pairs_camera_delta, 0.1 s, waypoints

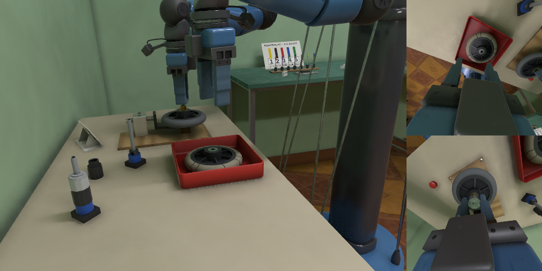R -58 -102 827, 6 93 35, -11 35 -93, 28. L 20 -77 582, 6 93 35, -42 -30 86, 54. Base. Camera 298, -6 -93 -35

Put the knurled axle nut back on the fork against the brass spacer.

R: position x=+0 y=+6 z=+2 rotation rx=+1.1 ry=+17.2 rz=+6.5 grip=-28 | L: position x=+0 y=-1 z=+0 rotation rx=-0.1 ry=+0.0 rz=+0.1 | base forward=+0 left=+0 turn_left=+0.0
